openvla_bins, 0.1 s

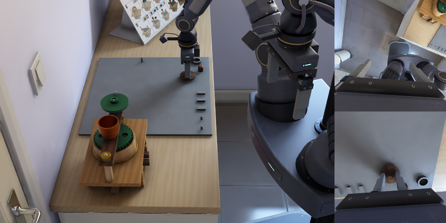R 78 -151 1771, 4 76 65, 4 -65 76, 29. L 233 -35 918, 4 76 65, -25 -62 74, 110. Base. Camera 1070, -4 -76 -65

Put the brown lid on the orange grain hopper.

128 128 128 128 128 128 0 128 128 128 128 128 128 255 128 128 128
